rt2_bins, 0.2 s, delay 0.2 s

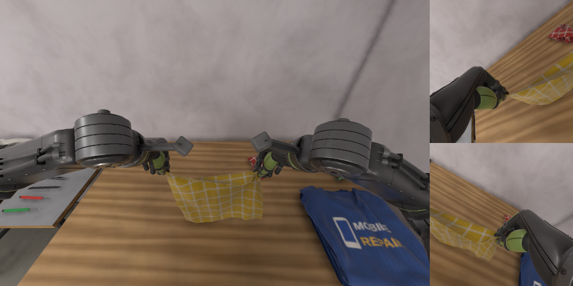R 418 -123 1085, 9 20 -97, 100 -1 9, 0, tips 14 47 124, 23 55 127, 4 44 123, -12 47 121, -28 49 109. L 421 133 1088, 9 1 -100, -100 0 -9, 0, tips 13 -49 123, 22 -52 126, 4 -49 125, -13 -47 121, -27 -49 109. Base. Head 0 36. Camera 115 -5 1406, 80 0 -59, 0 -100 0

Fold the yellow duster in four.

0 125 131 129 127 128 128 255 128 128 128 128 128 128 128 128 128 128 128 128 128 128 128 125 131 129 127 128 128 255 128 128 128 128 128 128 128 128 128 128 128 128 128 128 128 127 129 128 128 128
